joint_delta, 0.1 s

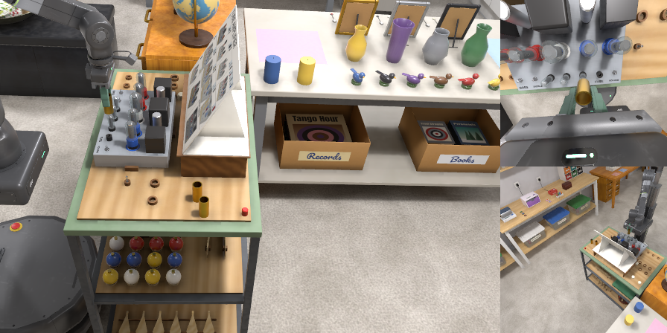R joints -27 14 108 0 58 26, 388 94 181, 0 -1 -100, 2 -100 1, 27. Torso joints 429. Base. Camera 713 -1134 1068, 7 73 -68, 100 -3 7

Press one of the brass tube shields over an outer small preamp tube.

R499504502502492500487
